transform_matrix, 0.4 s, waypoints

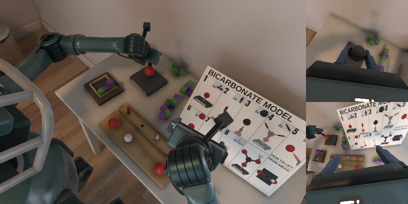R 409 -246 321, 66 18 -73, 22 -97 -4, 110. L 626 116 160, 59 15 -79, 25 -97 -1, 46. Base. Camera 133 -298 839, 43 32 -85, 69 -72 7
right matrix: 0.717 0.222 0.661 0.409 0.135 -0.974 0.182 -0.246 0.684 -0.041 -0.728 0.321; gripper: 0.110
left matrix: 0.766 0.245 0.594 0.626 0.190 -0.969 0.155 0.116 0.614 -0.005 -0.789 0.160; gripper: 0.046
base: 0.000 0.000 0.000

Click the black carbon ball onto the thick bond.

right matrix: 0.712 0.237 0.661 0.409 0.145 -0.971 0.192 -0.246 0.687 -0.041 -0.725 0.321
left matrix: 0.766 0.240 0.596 0.625 0.187 -0.971 0.151 0.116 0.615 -0.004 -0.789 0.151; gripper: 0.036
